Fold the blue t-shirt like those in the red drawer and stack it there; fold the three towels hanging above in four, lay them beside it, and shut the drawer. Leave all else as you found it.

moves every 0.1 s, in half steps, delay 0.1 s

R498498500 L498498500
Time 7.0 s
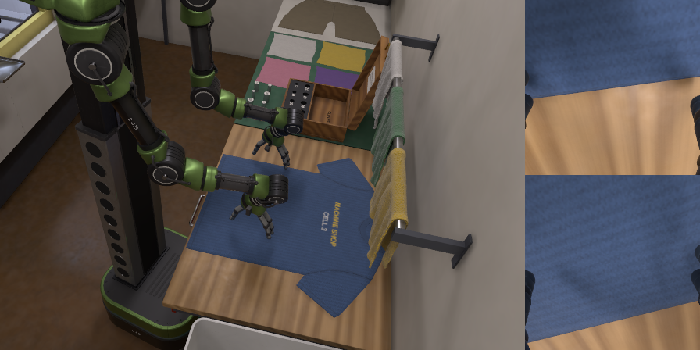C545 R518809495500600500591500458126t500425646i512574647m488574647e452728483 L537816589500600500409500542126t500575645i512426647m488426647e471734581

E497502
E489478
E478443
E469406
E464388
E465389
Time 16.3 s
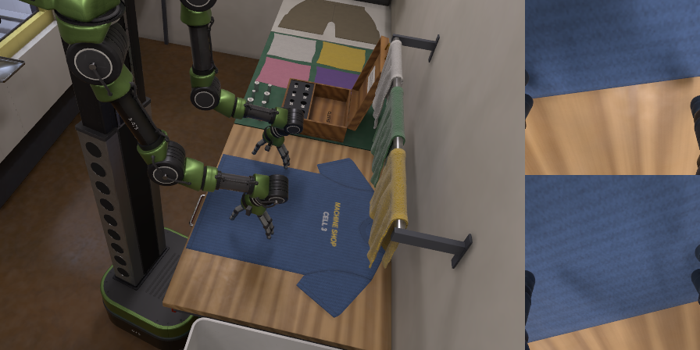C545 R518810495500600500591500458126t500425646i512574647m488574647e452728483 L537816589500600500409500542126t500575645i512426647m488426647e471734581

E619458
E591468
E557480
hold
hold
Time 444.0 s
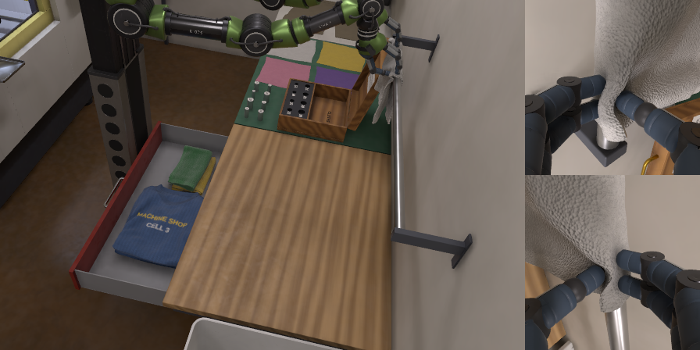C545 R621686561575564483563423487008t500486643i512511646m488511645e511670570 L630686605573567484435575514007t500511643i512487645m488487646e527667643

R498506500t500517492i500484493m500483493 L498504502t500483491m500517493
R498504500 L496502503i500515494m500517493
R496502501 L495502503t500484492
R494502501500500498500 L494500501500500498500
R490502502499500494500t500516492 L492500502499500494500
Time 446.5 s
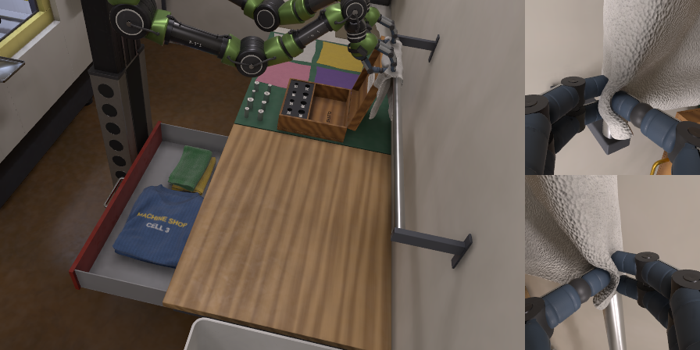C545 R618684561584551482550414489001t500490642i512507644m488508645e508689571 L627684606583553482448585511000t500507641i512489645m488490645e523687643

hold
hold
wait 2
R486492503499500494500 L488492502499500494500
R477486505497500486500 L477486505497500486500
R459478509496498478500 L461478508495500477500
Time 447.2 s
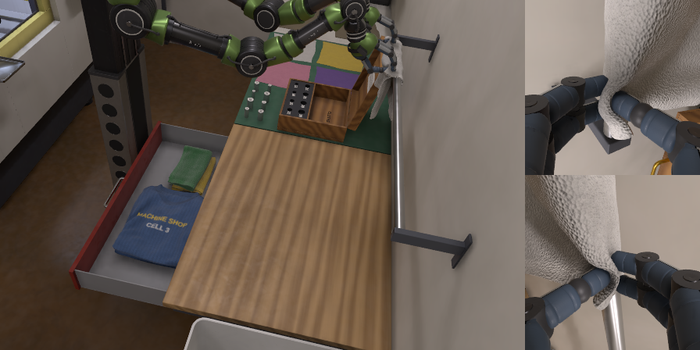C545 R618684561585549481548413490001t500490642i512507644m488508645e508689571 L627684606584552482449585511000t500507641i512489645m488490645e523687643

R445472509496498472500 L447472511494500471500
R429468513495500466500 L431468514493500465500
R415468514496500462500 L415468516490500461500
R401472514496500460500 L402472518489498459500
R391478515495498458500 L393480518489498459500
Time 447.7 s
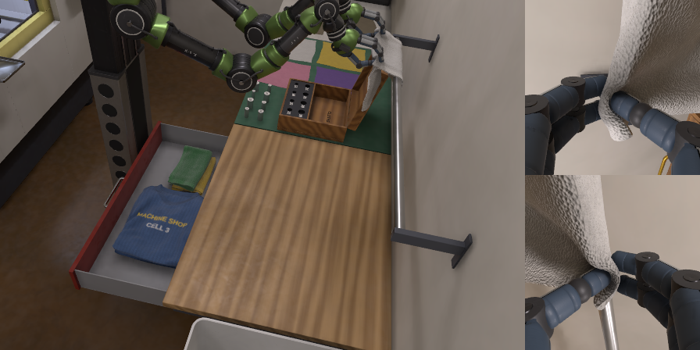C545 R606678564594529481528404493001t500490641i512507644m488509646e501706573 L615678608593531480470595506000t500507641i512489645m488490645e516705644

R386490511497496458500 L387490517491500459500
R383504508500494459500 L385504516492500463500
R384522504503490467500 L386520511494500473500
R388536501507490476500 L391536508496502482500
R393550498514492491500 L407550503499508496500
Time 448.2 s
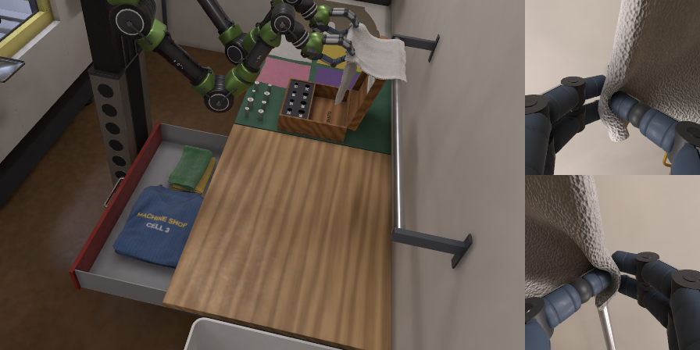C545 R582678566599502485502400494001t500490641i512507645m488509646e483729573 L592678611598505479495600500000t500506641i512489645m488490645e499727646

R399560496519496502500 L424560499504514507500
R406566499522504508500 L443566493505522515500
R410570500522512510500 L461570490508530517500
R417572503524518507500 L475572487508536517500
R421572504526522507500 L484570483507538515500
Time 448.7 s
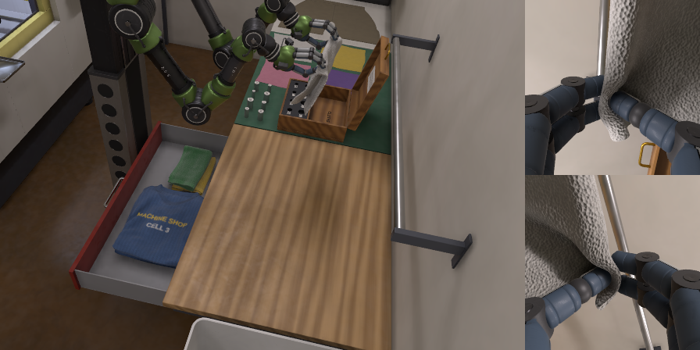C545 R562691565599506484502402480000t500490641i512507645m488509646e464743571 L579691609593512466489599504000t500506641i512489645m488490645e487738652

R430568506529524510500 L488568480507538515500
R438562507530524514500 L491562477507538513500
R444558507532526516500 L493560477509536512500
R449558509532526516500 L497558476508536511500
R453558508531526514500 L499558476508534511500
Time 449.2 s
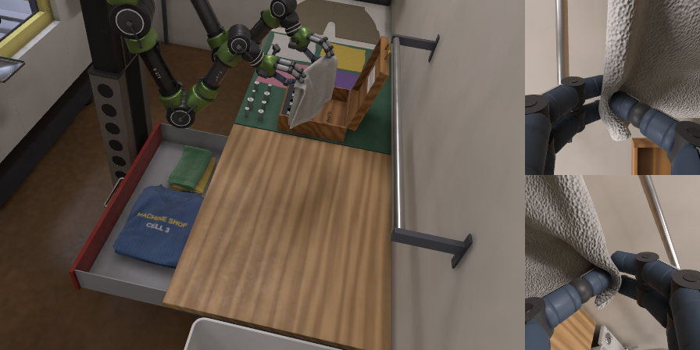C545 R549705566593519469505409459000t500490641i512507644m488508646e450750573 L577705604579523443481597514000t500506641i512489645m488490645e485741658

R455556509531526514500 L499558474510534510500
R455556511531528514500 L496556472510534510500
R457554511531528514500 L496554472512534510500
R459554511531528514500 L496552470512534510500
R464552512531528512500 L496552470510532508500
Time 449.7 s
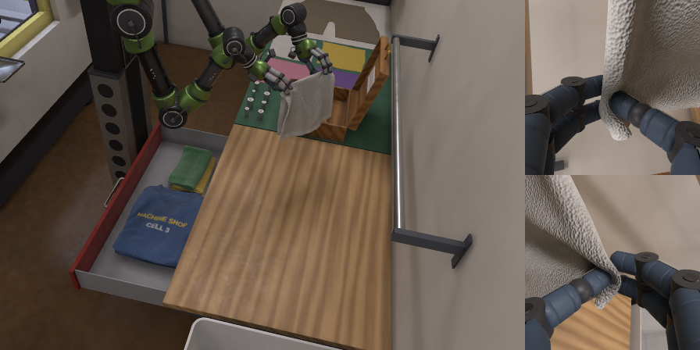C545 R540717568583536458503421438000t500490641i512507644m488508645e442752575 L576718598561533428479594526000t500506641i512489645m488490645e487741659

R464552512531528514500 L496552470510532508500
R466550511531528514500 L494552471511530506500
R466548511531528514500 L492550471511530506500
R468548513532528516500 L490548469511530504500
R468546513532528516500 L490546469511530504500m500517492
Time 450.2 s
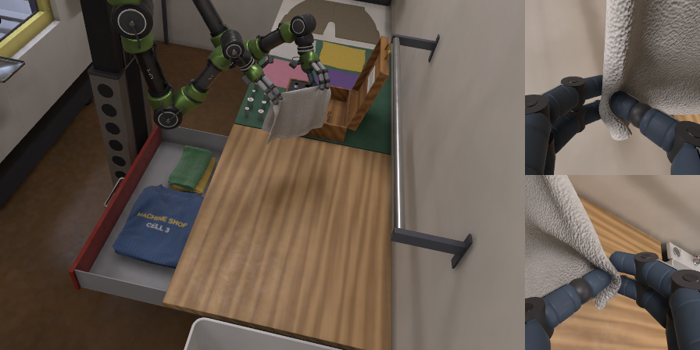C545 R533728570571552453496435424000t500490641i512506644m488507645e437753575 L575728592544541420481591536000t500507641i512489645m488490645e489739659

R470544512532526516500 L489546468511530504500
R470544512532524518500 L487546468511528504500
R469542510534522517500 L483544469511528502500
R469542510534522517500i500487494 L482544471511526502500
R469540510534522517500 L480542472511526502500
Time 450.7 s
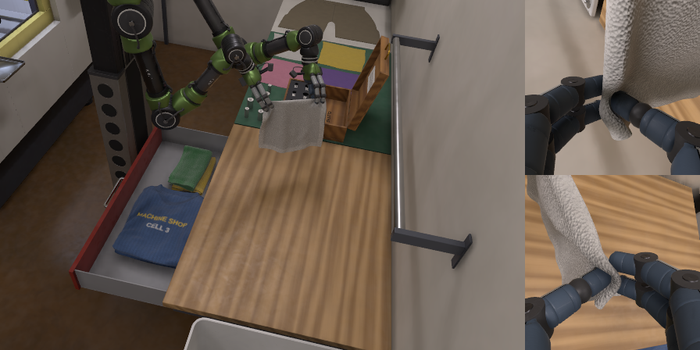C545 R526739572553572456487456411000t500490641i512506644m488507645e436754574 L572739585523549416489587548000t500507641i512489645m488490645e492737656

R470540512536520517500 L478540472511526502500
R470538512538518517500 L476538472510526500500
R468538511538516517500 L474538473510524500500
R468536511538516515500 L470538476512524500500
R465536509540514514500 L466536474512522500500
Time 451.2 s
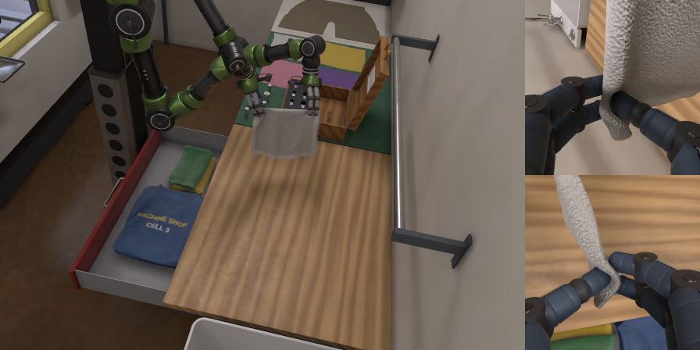C545 R520748575538588471478478405000t500490641i512505644m488507645e432754573 L567748579507555417497583555000t500507641i512489645m488490645e493735653

R463534510541512512500 L465534477512522500500
R461532510541510512500 L461530478510522498500
R459530511541508510500 L457530480510520498500
R455528509543506509500 L453526481510520498500
R453524510542504508500t500516492 L452524483510518498500
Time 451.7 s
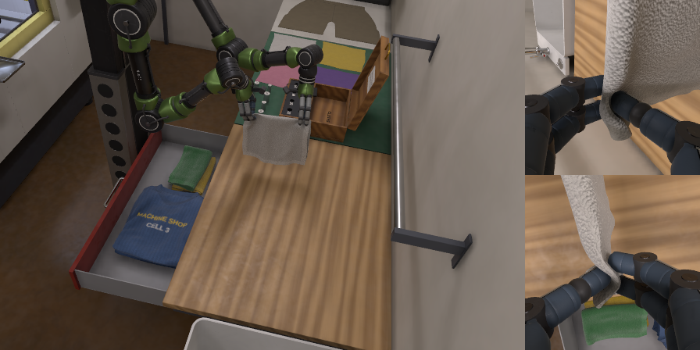C545 R512755577529596495471504404000t500490641i512505644m488506645e424755571 L560755574495562421507579561000t500507641i512489645m488490645e491735650

R453520508540502506500 L450520486510516498500
R455518507537502502500 L451518490510514498500
R459514509531500502500 L458512492508512498500
R467510507525500501500 L466508495506510499500
R479506506515500501500 L477504497
